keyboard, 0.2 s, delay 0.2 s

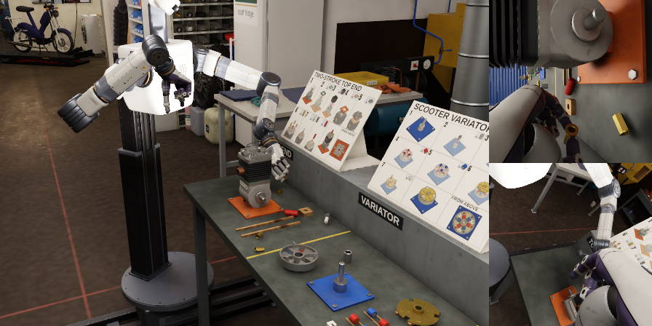R -233 394 1533, 0 100 0, 43 0 90, 47, tips 15 5 125, 15 89 126, 6 44 74, -10 40 66, -21 39 60. L 154 718 1662, 62 76 -18, 28 0 96, 4, tips 18 -31 106, 19 -56 108, 6 -44 68, -10 -41 60, -21 -40 55. Base. Camera 787, 0 36 93, 100 1 0

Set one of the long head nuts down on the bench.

R> x1 L> a42 f6 w13 e7 x4 ring 0 0 -1 little 0 -1 -1
